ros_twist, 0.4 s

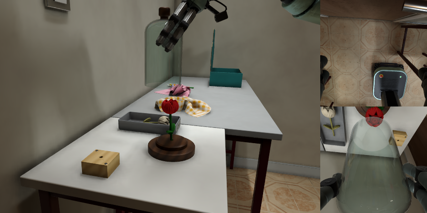R 510 -303 1077, 55 11 -83, -20 98 0, 84, tips 0 -51 146, 12 49 146, -12 50 147. L 656 237 1044, 0 0 -100, 0 -100 0, 126, tips 0 75 145, 12 -74 147, -12 -74 147. Camera 394 243 1073, 22 -94 -27, -97 -23 2

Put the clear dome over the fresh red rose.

right_twist: {linear: {x: -0.047, y: 0.002, z: -0.156}, angular: {x: 0.00, y: 0.00, z: -0.03}}
right_gripper: {position: 0.069}
right_thumb: {thumb_x: 0.000, thumb_y: 0.000, thumb_z: 0.000}
right_index: {index_x: 0.000, index_y: 0.000, index_z: 0.000}
right_middle: {middle_x: 0.000, middle_y: 0.000, middle_z: 0.000}
left_twist: {linear: {x: -0.001, y: 0.000, z: 0.000}, angular: {x: 0.00, y: 0.00, z: 0.00}}
left_gripper: {position: 0.126}
left_thumb: {thumb_x: 0.000, thumb_y: 0.000, thumb_z: 0.000}
left_index: {index_x: 0.000, index_y: 0.000, index_z: 0.000}
left_middle: {middle_x: 0.000, middle_y: 0.000, middle_z: 0.000}
